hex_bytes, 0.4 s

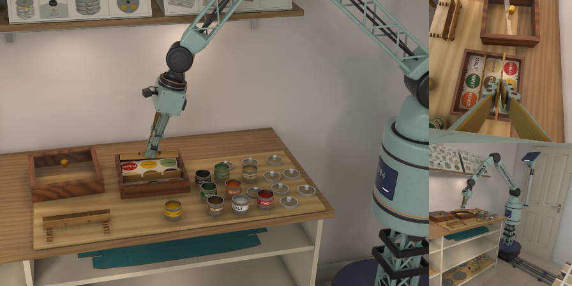R -188 967 1744, -29 95 -6, -22 0 98, 4. Camera 1066, 1 47 88, 100 -2 0

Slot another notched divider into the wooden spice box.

7F780084A7FB8187FEFFE
